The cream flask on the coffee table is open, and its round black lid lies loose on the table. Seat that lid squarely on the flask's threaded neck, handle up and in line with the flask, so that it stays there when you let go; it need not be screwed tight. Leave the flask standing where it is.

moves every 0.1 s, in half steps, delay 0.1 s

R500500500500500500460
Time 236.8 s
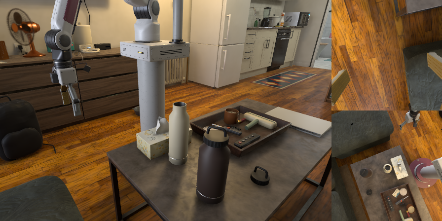C523 R403586449500600500563500422144

R513502498500498500460
R533504493498492501460
R565504484498484501500
R597502477495476503469
R620496469493470502500
R635486468491466503500
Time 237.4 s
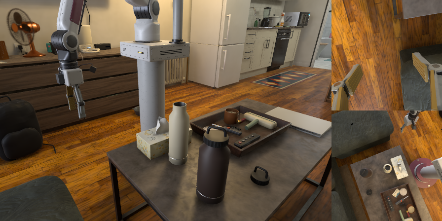C523 R413587447499600498569499428101

R640476465491464503500
R642466466491462503500
R640458465489462503500
R638452465489462503500
R638446466487462502500
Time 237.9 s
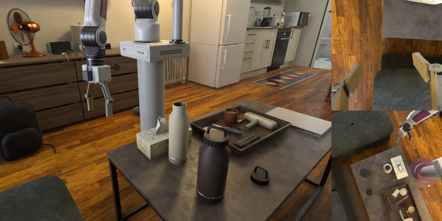C523 R440581440497600491585498447101

R636442466487462502500
R635440468485462502500
R635440468485462502500
R635440470485462502500
R635440468485462502500
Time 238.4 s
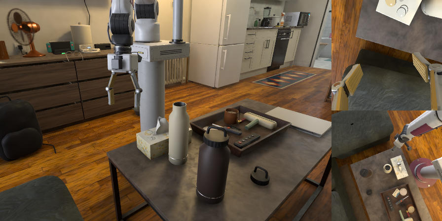C523 R467570433498598481596496471101

R638444471484462499500
R640450471484462499500
R644460473482462499500
R648470474482462499500
R651482477482462499500
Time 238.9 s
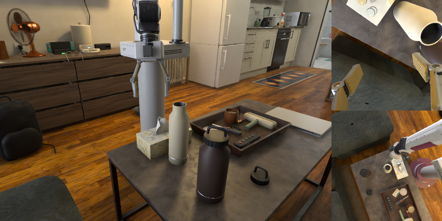C523 R491560428503596471600495495101

R653496479482462499500
R652512481482464499500
R651524483482466499500
R649538484482466497500
R647550484482468497500
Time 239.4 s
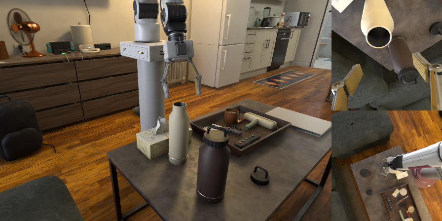C523 R523560423513591461597496523101

R642562487482470497500
R638572487483472495500
R630582485485474495500
R622590483487476496500
R615598480487478496500
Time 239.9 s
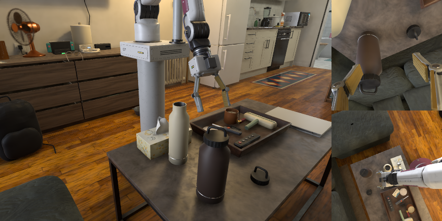C523 R550573420523586455591498542101

R607604478489482497500
R597612475489484497500
R590618473490486497500
R576622469493488496500
R567624466495492496500
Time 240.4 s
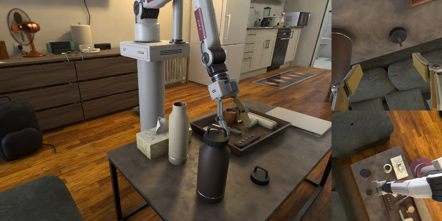C523 R570594415530582452585500552101

R550612465495494496500
R536592469
R521562479
R510534488
hold
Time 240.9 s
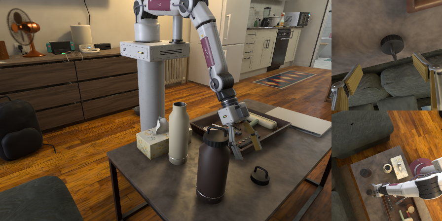C523 R579613409533581451583500555101

hold
hold
hold
R511512493498500499500
R523526486497498497500
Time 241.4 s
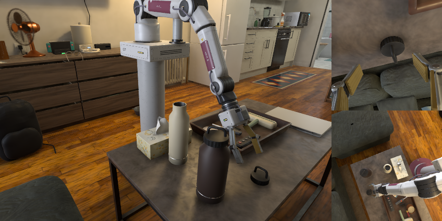C523 R579614409533581451583500555101

R538546478493498496500
R544558472491496495500
R545564470491498495500
R538562472493498496500
R528552475
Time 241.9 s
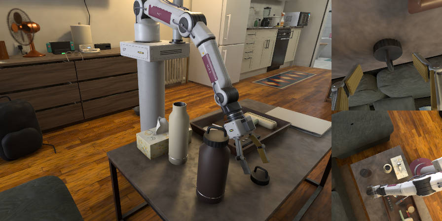C523 R587624403536578448582500557101

R520542481
R512528489
hold
hold
hold
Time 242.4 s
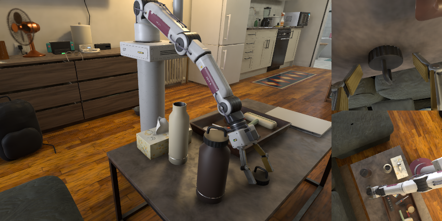C523 R589630401536577447582500557101

hold
R500500500500500500460
R500500500500500500460
R500500500500500500460
hold
R500500500500500500460
R500500500500500500460
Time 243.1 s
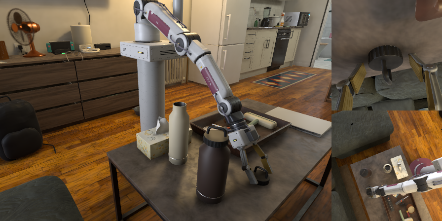C523 R590630401536577447582500557063

R500500500500500500490
R500500500500500500490
R500500500500500500490
hold
R500498500
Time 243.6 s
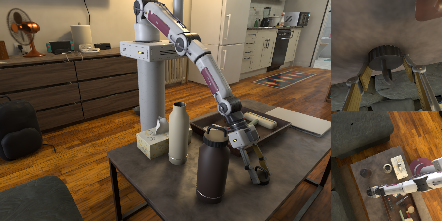C523 R590630401536577447582500557062

R498482499
R496460501
R489440503
R481428507
R476422510502502501500
